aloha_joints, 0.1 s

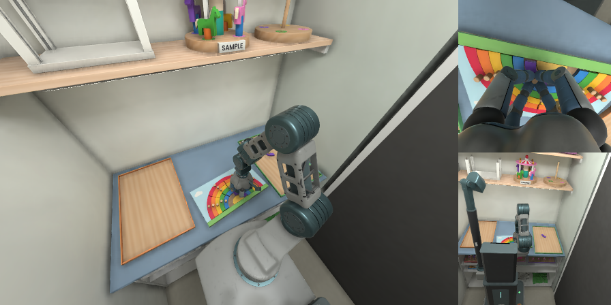R joints 83 -94 22 134 0 23 -54, 357 -111 46, 0 0 -100, 42 91 0, 7, tips 0 -13 157, 13 0 157, 0 13 158, -13 0 157. Torso joints 575. Base. Camera 12 128 788, 62 -30 -73, -44 -90 0
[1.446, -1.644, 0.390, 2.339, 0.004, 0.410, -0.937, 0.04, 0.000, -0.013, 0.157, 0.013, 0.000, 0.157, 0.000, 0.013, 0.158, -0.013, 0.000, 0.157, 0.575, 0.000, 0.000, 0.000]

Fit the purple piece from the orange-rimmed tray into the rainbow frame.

[1.448, -1.635, 0.413, 2.339, 0.004, 0.385, -0.948, 0.00, 0.000, -0.003, 0.152, -0.002, 0.000, 0.149, 0.000, -0.003, 0.148, 0.002, 0.000, 0.149, 0.575, 0.000, 0.000, 0.000]
